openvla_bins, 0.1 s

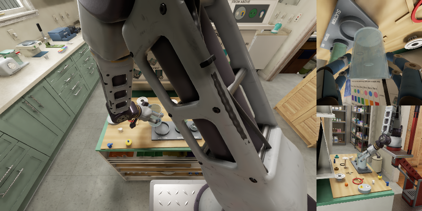R -25 42 645, 47 10 88, -74 -50 46, 73, tips 18 -46 147, 18 44 147, -18 44 147, -18 -45 147. Base. Head 0 47. Camera 657, 0 -68 -73

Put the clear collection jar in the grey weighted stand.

138 134 127 127 130 129 119 128 128 128 128 128 128 128 128 128 128 128 128 128 128 128 128 128
